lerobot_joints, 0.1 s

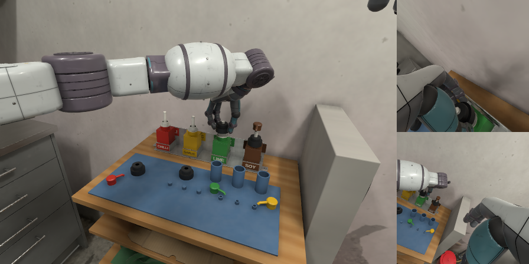R joints 131 70 -52 122 -88 108 -130, 520 -330 509, 0 0 -100, 100 0 0, 119, tips 21 -14 152, 30 130 154, 6 130 155. L joints 115 -2 -87 43 53 -107 112, 937 -32 147, 0 -1 -100, -31 -95 1, 41, tips 21 -26 153, 31 -86 155, 6 -87 155. Torso joints 451. Camera 255 -270 472, 80 40 -44, 46 -89 2
{"right_j1.pos": 130.7, "right_j2.pos": 69.7, "right_j3.pos": -52.4, "right_j4.pos": 121.9, "right_j5.pos": -87.8, "right_j6.pos": 107.8, "right_j7.pos": -129.9, "right_grip.pos": 100, "right_thumb_x.pos": 21.3, "right_thumb_y.pos": -13.6, "right_thumb_z.pos": 151.9, "right_index_x.pos": 29.9, "right_index_y.pos": 129.6, "right_index_z.pos": 153.6, "right_middle_x.pos": 5.8, "right_middle_y.pos": 130.3, "right_middle_z.pos": 154.5, "left_j1.pos": 114.7, "left_j2.pos": -2.4, "left_j3.pos": -86.9, "left_j4.pos": 43.2, "left_j5.pos": 53.1, "left_j6.pos": -106.8, "left_j7.pos": 112.4, "left_grip.pos": 34, "left_thumb_x.pos": 20.9, "left_thumb_y.pos": -25.7, "left_thumb_z.pos": 153.3, "left_index_x.pos": 30.6, "left_index_y.pos": -86.3, "left_index_z.pos": 154.6, "left_middle_x.pos": 6.2, "left_middle_y.pos": -87.3, "left_middle_z.pos": 154.5, "t1.pos": 450.8}

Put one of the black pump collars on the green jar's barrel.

{"right_j1.pos": 130.7, "right_j2.pos": 69.7, "right_j3.pos": -52.4, "right_j4.pos": 121.9, "right_j5.pos": -87.8, "right_j6.pos": 107.8, "right_j7.pos": -129.9, "right_grip.pos": 100, "right_thumb_x.pos": 21.2, "right_thumb_y.pos": -13.5, "right_thumb_z.pos": 151.9, "right_index_x.pos": 30.0, "right_index_y.pos": 129.5, "right_index_z.pos": 153.6, "right_middle_x.pos": 5.7, "right_middle_y.pos": 130.2, "right_middle_z.pos": 154.5, "left_j1.pos": 114.5, "left_j2.pos": -2.7, "left_j3.pos": -86.9, "left_j4.pos": 42.5, "left_j5.pos": 53.1, "left_j6.pos": -106.6, "left_j7.pos": 112.1, "left_grip.pos": 22, "left_thumb_x.pos": 23.9, "left_thumb_y.pos": -52.7, "left_thumb_z.pos": 146.3, "left_index_x.pos": 28.6, "left_index_y.pos": -68.3, "left_index_z.pos": 149.6, "left_middle_x.pos": 6.5, "left_middle_y.pos": -78.8, "left_middle_z.pos": 152.1, "t1.pos": 450.8}
